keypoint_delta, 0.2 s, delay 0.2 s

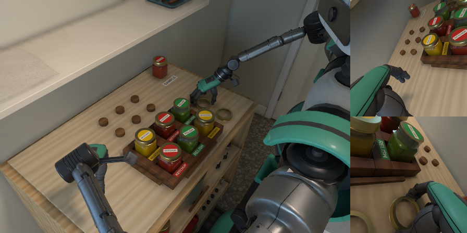R 163 784 918, 0 100 -1, -99 0 -15, 66, tips 15 9 125, 24 90 126, 6 90 125, -10 40 62, -21 40 56. L -173 623 419, -1 100 0, 15 0 -99, 90, tips 15 6 124, 23 -99 125, 6 -99 126, -10 -40 66, -22 -39 60. Base. Camera 812, 3 69 72, 100 -4 0

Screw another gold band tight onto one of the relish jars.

R485446486482501513520501485t501525497i498487500m500487499r500500496l500501497 L500500500501500496499500505t500500500i500500500m500500500r500500499l500500500
